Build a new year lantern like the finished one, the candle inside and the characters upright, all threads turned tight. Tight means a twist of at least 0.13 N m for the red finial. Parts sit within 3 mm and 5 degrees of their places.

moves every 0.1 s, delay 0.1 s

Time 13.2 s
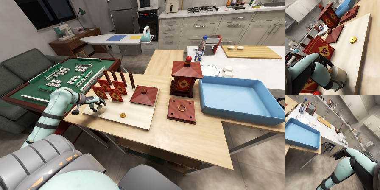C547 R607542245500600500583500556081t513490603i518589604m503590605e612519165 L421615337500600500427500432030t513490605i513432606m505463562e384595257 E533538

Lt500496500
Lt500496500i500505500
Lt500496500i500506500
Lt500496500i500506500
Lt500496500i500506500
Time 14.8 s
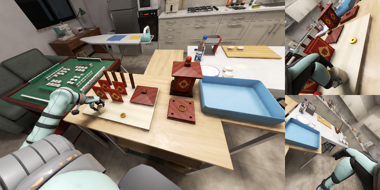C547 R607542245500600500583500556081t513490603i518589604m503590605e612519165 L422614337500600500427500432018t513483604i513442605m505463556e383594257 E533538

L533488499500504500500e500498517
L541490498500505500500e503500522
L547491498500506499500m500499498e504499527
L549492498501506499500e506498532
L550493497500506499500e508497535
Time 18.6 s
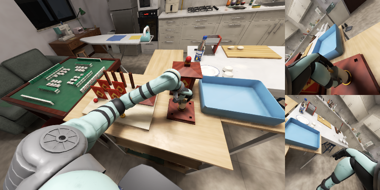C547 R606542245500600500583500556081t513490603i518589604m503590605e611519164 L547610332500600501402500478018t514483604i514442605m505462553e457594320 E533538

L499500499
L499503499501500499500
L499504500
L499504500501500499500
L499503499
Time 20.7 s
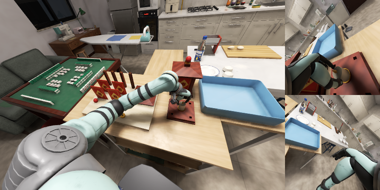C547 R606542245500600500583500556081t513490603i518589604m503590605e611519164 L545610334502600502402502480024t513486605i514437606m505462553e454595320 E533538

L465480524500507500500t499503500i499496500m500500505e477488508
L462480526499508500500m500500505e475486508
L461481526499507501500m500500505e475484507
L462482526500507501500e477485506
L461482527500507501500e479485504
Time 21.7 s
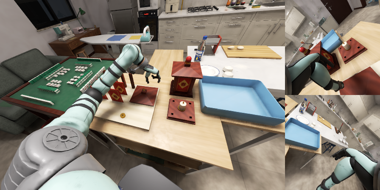C547 R606542245500600500583500556081t513490603i518589604m503590605e612519164 L505591362502600501400502507032t513492605i513430606m505463562e429578326 E533538

L461484526500507501500e496483505
L461485526500507501500
L461486526500507501500
L462488526501507501500
L465491524501507501500
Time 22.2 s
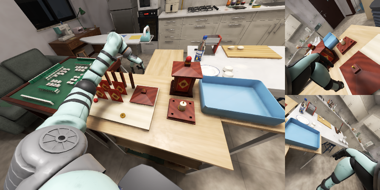C547 R606542245500600500583500556081t513490603i518589604m503590605e612519164 L484583377501600500402501520032t513492605i513430606m505463562e426568328 E533538

L471496520500505501500
L478501514500504502500
L488505507
L497507501
L500504499
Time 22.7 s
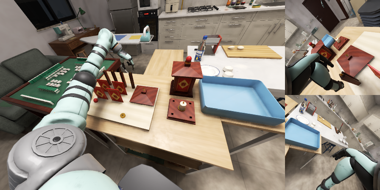C547 R606542245500600500583500556081t513490603i518589604m503590605e612519164 L470582387501600500404501530032t513492605i513430606m505463562e429560331 E533538

hold
hold
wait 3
L500498498
L501498498
hold
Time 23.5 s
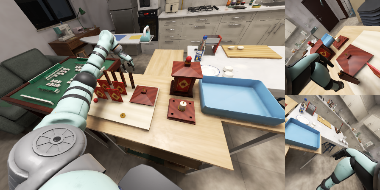C547 R606542245500600500583500556081t513490603i518589604m503590605e612519164 L470584388500600500404500529032t513492605i513430606m505463562e429561331 E533538

hold
hold
L500506497t500495500i500504500
L500513496500501499500
L500517497
L500518498t500496500i500505500
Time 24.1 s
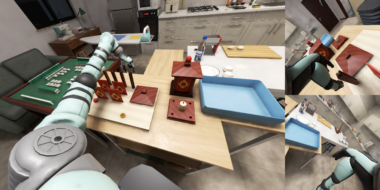C547 R606542245500600500583500556081t513490603i518589604m503590605e612519164 L470587387500600500405500530028t513489605i513433606m505463562e429563330 E533538

L500514499t500496500i500506500
L499509499t500496500i500506500
L500504498t500496500i500506500
L500500498t500496500i500507500
Lt500496500i500507500
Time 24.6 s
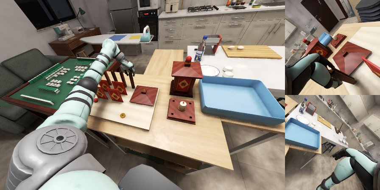C547 R606542245500600500583500556081t513490603i518589604m503590605e612519164 L470595387501600500405501530020t513484605i513440606m505463562e429567329 E533538

Lt500495500i500507500
Lt500495500i501507500
Lt500495500i501507500
Lt500495500i501507500
Lt500499500i500504499
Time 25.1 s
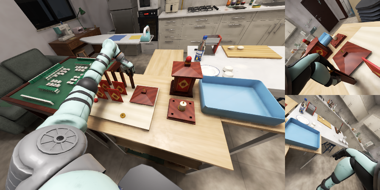C547 R606542245500600500583500556081t513490603i518589604m503590605e612519164 L470595387501600500405501530009t513478605i513449606m505463562e429567329 E533538

Lt500493498i501508497m500500499
Lt501487496i502513494m500500497
L500497499t502483495i503515494
L500490499m500500497
L500482498500499500500t501485495m500500497
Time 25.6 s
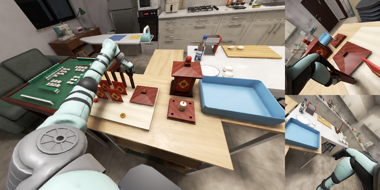C547 R606542245500600500583500556081t513490603i518589604m503590605e612519164 L470594387501600500405501530007t513477605i514452605m505463560e429567329 E533538

L502474497500495500500
L507470495500490500500i501515494m500500497
L516472491500486500500
L526477487500483500500e496504498
L532484485500482500500t503486496m500500498
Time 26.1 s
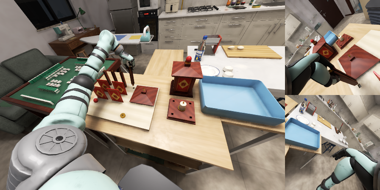C547 R606541245500600500583500556081t513490603i518589604m503590605e612519164 L474582385500600500401500517006t512476604i515452606m505463556e425563329 E533538

L535490483500482500500
L536494482500482499500
L536497482500482499500t503486496m500499498
L535500481500482499500
L535500479500482499500
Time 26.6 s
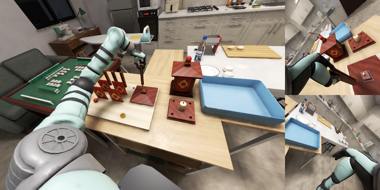C547 R606542245500600500583500556081t513490603i518589604m503590605e612519164 L493577376499600500402499482006t513476604i515452606m505463554e425566328 E533538

L533500476500482499500e510504502
L531500474500482499500e511503503
L528499471500481500500e511499504
L526499469500481500500
L524499468500482499500
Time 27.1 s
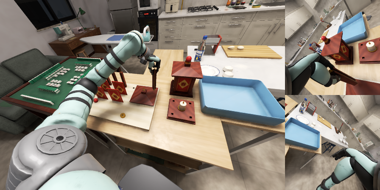C547 R606542245500600500583500556081t513490603i518589604m503590605e612519164 L511578363499600501414500448007t513476604i515452606m505462553e429567329 E533538

L522500466499482499500t504486496
L519500464499482499500
L516500463499482500500
L515500462499482500500
L515501462499482500500
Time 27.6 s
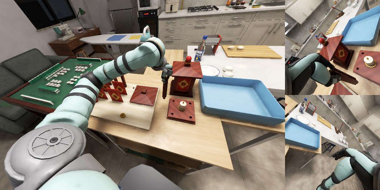C547 R606542245500600500583500556081t513490603i518589604m503590605e612519164 L523579344499600500437500422007t515476604i515452606m505462553e438560333 E533538

L515503463500482499500e534482504
L514506466500482499500e535482502
L509509475499485500500
L505511483499489500500
L502511491500494499500
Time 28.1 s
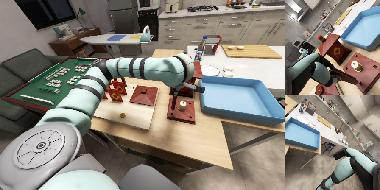C547 R606542245500600500583500556081t513490603i518589604m503590605e611519164 L530583326499600501465500406007t515476604i515452606m505462553e455549335 E533538

L500508497
L499504499499500500500
hold
Lt500486496
hold
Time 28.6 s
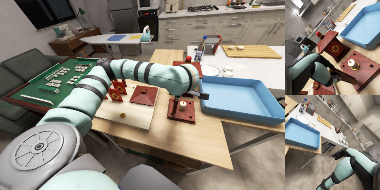C547 R606541245500600500583500556081t513490603i518589604m503590605e611519164 L531587323499600500470500405007t515476604i515452606m505462553e458550334 E533538

hold
hold
hold
L498499500
L497499501
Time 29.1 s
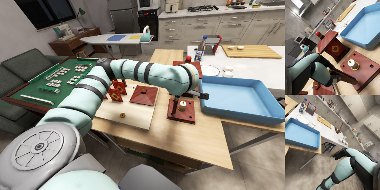C547 R606542245500600500583500556081t513490603i518589604m503590605e611519164 L531587323499600500470500405007t514476604i515452606m505462553e458550334 E533538

L498498500
hold
hold
L499501500502499500500
L498503501503499501500
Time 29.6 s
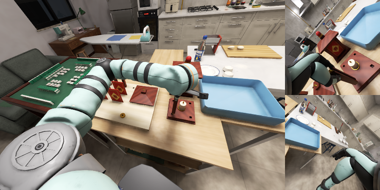C547 R606542245500600500583500556081t513490603i518589604m503590605e611519164 L531587324499600500470500404007t514476604i515452606m505462553e457550334 E533538

L498503501502499501500
L499502500
hold
hold
hold
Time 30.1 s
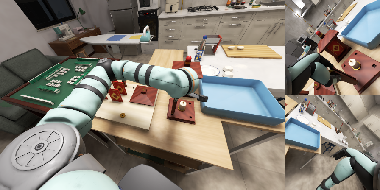C547 R606542245500600500583500556081t513490603i518589604m503590605e611519164 L531589324498600503472502404007t514476604i515452606m505462553e458550334 E533538

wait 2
L498499500
L498501500500501500500
L498503500
L498503500500501500500
L498503499
L499504499
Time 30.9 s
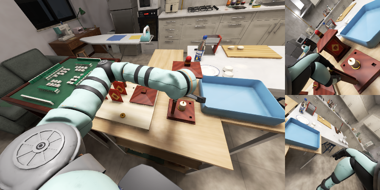C547 R606542245500600500583500556081t513490603i518589604m503590605e611519164 L530591325498600503470502405007t514476604i515452606m505462553e457552334 E533538

L500504499501500500500
L499503499
L499503499e500509499
L499504499
L499503499
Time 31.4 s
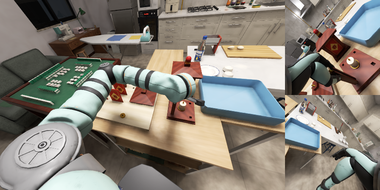C547 R606542245500600500583500556081t513490603i518589604m503590605e611519164 L531594325498600504470503405007t514476604i515452606m505462553e458555334 E533538

hold
hold
Lt502489497i501511495
Lt501496499i500504499
Lt500501500i500499500
L499497500i500499500
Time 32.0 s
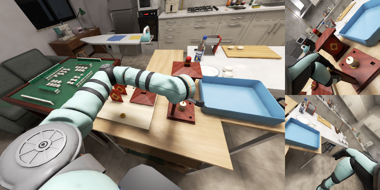C547 R606542245500600500583500556081t513490603i518589604m503590605e611519164 L531594325498600504470503405008t514477604i515451606m505462553e458556334 E533538

L499492500t500502500i500499500
L498485500t500502500i500498500
L495475502t500506500i500493500m500500501
L491468506t499511500i499486499m500501505
L482466514t499513500i499484499m500502506
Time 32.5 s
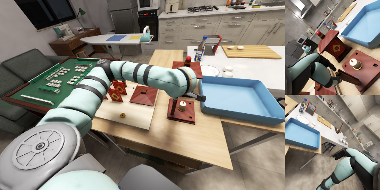C547 R606542245500600500583500556081t513490603i518589604m503590605e611519164 L530587326498600504470503405014t514481604i515446606m505462553e457551334 E533538

L474468521t499508500m500501506e467490501
L467475527499500500500t500502500i499494500m500500505e462499498
L463483530t500499500e458503496
L462489532500499500500m500500503e458505493
L462493532e458509491
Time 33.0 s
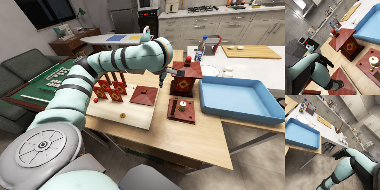C547 R606542245500600500583500556081t513490603i518589604m503590605e612519164 L514573339499600502470502405029t513490604i513432605m505463561e439545334 E533538

L461496531500500500500
L461500532
L462501532500499500500
L462502532
L461502532500500500500
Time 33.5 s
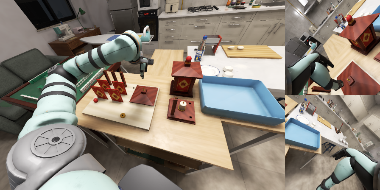C547 R606542245500600500583500556081t513490603i518589604m503590605e612519164 L493573358499600501471501404029t513489604i513432605m505464562e416548327 E533538

L461502531
L462503531e480501486
L462504532500500500500
L462505532
L463505531500499500500
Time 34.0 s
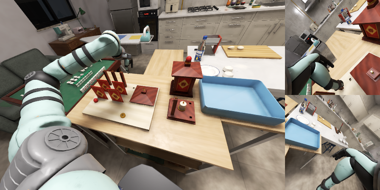C547 R606542245500600500583500556081t513490603i518589604m503590605e612519164 L472575376500600500471500404029t513489604i513432605m505464562e402547318 E533538

L464506529
L466507527
L472510522
L481511515
L490510507
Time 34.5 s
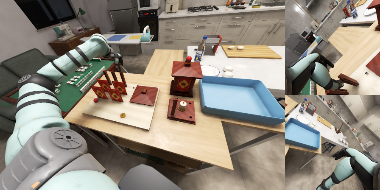C547 R606541245500600500583500556081t513490603i518589604m503590605e612519164 L454581391500600500471500404029t513489604i513432605m505464562e398548314 E533538

L497507502
L500503499500500500500
hold
hold
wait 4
L501498498
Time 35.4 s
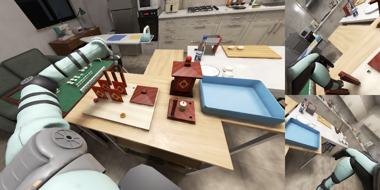C547 R606541245500600500583500556081t513490603i518589604m503590605e612519164 L453584393500600500471500404029t513489604i513432605m505464562e398550314 E533538

hold
hold
hold
L500506498t500495500i500505500
L500514498
L500517498i500505500
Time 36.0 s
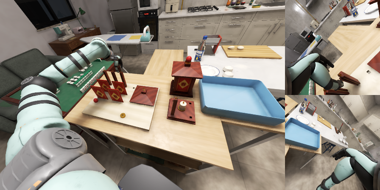C547 R606542245500600500583500556081t513490603i518589604m503590605e612519164 L453585392500600500471500404028t513489604i513433605m505464562e398551314 E533538

L500518498t500496500i500505500
L500515498t500496500i500505500
L500510499i500505500
Lt499496500i499505500
L500499498t499496500i499505500
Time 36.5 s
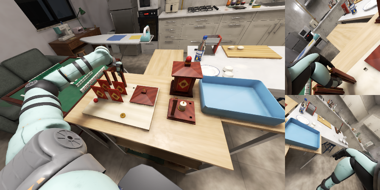C547 R606541245500600500583500556081t513490603i518589604m503590605e612519164 L453594392500600500471500404018t513482604i513441605m505464562e398555314 E533538

L500498498t500496500i500506500
Lt500496500i500506500
Lt500495500i501506500
Li501506500
Lt500499500i501504500
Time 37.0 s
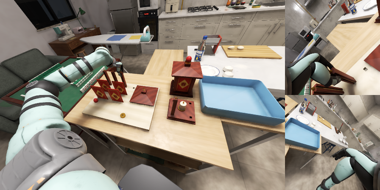C547 R606541245500600500583500556081t513490603i518589604m503590605e612519164 L453594392500600500471500404009t513477605i513448606m505464562e398555314 E533538

Lt501495499i501507498m500500499
L500497499t501489496i502512495m500500497
L500491499t501484495i502515494
L500482499i502513494m500500497
L503471497t501484495i502514494m500500497
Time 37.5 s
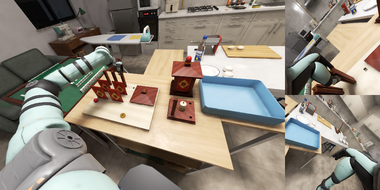C547 R606541245500600500583500556081t513490603i518589604m503590605e612519164 L453593392500600500471500404006t513476604i513451605m505464560e398554314 E533538

L509465494t502484495
L522465488m500500497
L535470482
L542478479
L545486478m500500498
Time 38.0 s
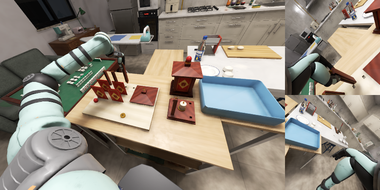C547 R606541245500600500583500556081t513490603i518589604m503590605e612519164 L463577388500600500471500404006t513476604i513451605m505463557e402549317 E533538

L546491478
L547495477
L547497477m500500498
L546499477e535510517
L546501477
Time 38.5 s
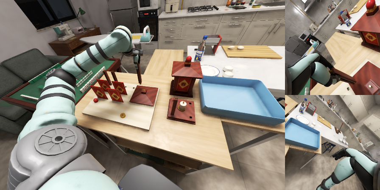C547 R606542245500600500583500556081t513490603i518589604m503590605e612519164 L489573375500600500471500404006t513476604i513451605m506463555e415551326 E533538

L547502477
L547502476
L546503476
L546503477
L546503477
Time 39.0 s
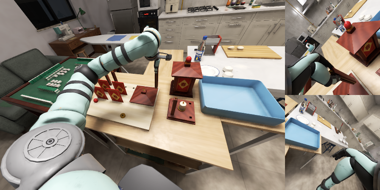C547 R606542245500600500583500556081t513490603i518589604m503590605e612519164 L515575363499600500471500404006t513476604i513451605m506463553e437553333 E533538

L546503477
L546504477e547504499
L545505477e548506495
L545506478
L543507478
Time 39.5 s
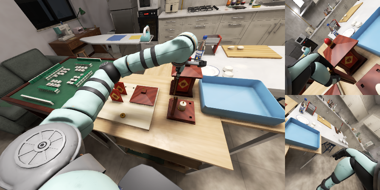C547 R606542245500600500583500556081t513490603i518589604m503590605e611519164 L541578350499600500471500404006t513476604i513451605m506463553e462554333 E533538

L540508479
L532510484
L523512488
L511511494
L501508498
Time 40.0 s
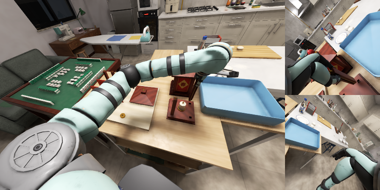C547 R606542245500600500583500556081t513490603i518589604m503590605e611519164 L561585341499600500471500404006t513476604i513451605m506463553e481556327 E533538

L498504500
L498500500
hold
hold
hold
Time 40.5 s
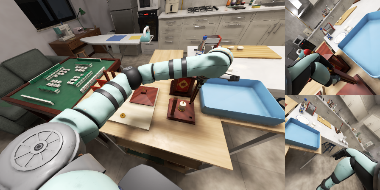C547 R606542245500600500583500556081t513490603i518589604m503590605e611519164 L562587340500600500471500404006t513476604i513451605m506463553e482557327 E533538

hold
hold
hold
L497498500
hold
hold
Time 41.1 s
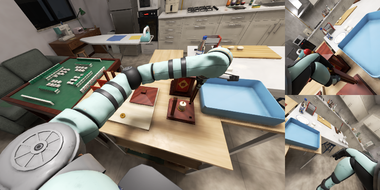C547 R606542245500600500583500556081t513490603i518589604m503590605e611519164 L562587340500600500471500404006t513476604i513451605m506463553e482557327 E533538

hold
L498500500
L498502500
L498504500500499500500
L498504499
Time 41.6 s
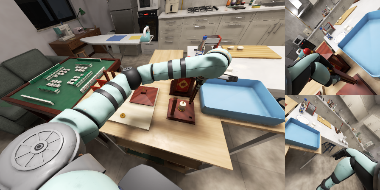C547 R606542245500600500583500556081t513490603i518589604m503590605e611519164 L562588341500600500471500404006t513476604i513451605m506463553e481558327 E533538

L498503499
L498503500
L499504500
L499504500
L498505500
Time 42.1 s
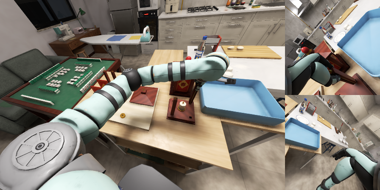C547 R606542245500600500583500556081t513490603i518589604m503590605e611519164 L562591341500600500472500404006t513475604i513451605m506463553e482559327 E533538

L499498499
hold
hold
hold
hold
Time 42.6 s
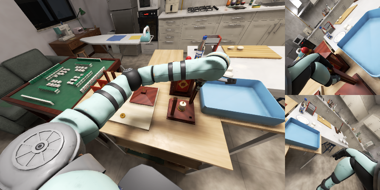C547 R606542245500600500583500556081t513490603i518589604m503590605e611519164 L562591341500600500472500404006t513475604i513451605m506463553e482559327 E533538

hold
L498497499
L498496499
L498496500
hold
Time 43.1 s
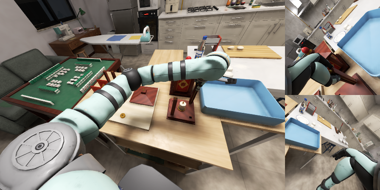C547 R606542245500600500583500556081t513490603i518589604m503590605e611519164 L562590340500600500472500404006t513475604i513451605m506463553e481559327 E533538

hold
hold
hold
L499499500
L500500501
L501502501
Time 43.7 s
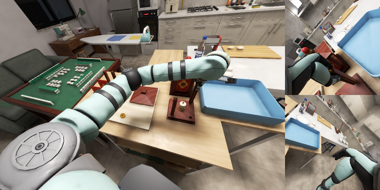C547 R606542245500600500583500556081t513490603i518589604m503590605e611519164 L562590341500600500472500404006t513475604i513451605m506463553e482559327 E533538

L500503500t503484495i502514495m500499499
L499503499
L498503499
L498503500
L498503500
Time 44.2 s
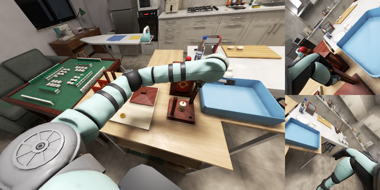C547 R606542245500600500583500556081t513490603i518589604m503590605e611519164 L562592341500600500472500404006t514475604i513450605m506462552e482560327 E533538

L498504499
L498503499
L498502499500500499500
hold
hold
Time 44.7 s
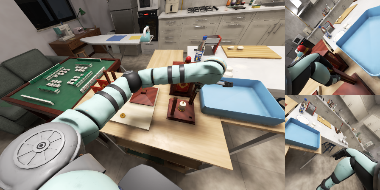C547 R606542245500600500583500556081t513490603i518589604m503590605e611519164 L562595341500600500472500404006t514475604i513450605m506462552e481562327 E533538

hold
Lt501489497i502512496
Lt500496499i501504499
L499499500t500501500i500499500
L498498500t500501500i500499500
L498492500t500502500i499498500
L497484501t500502500i499498500
L490475503t500506500i500493500m500500501
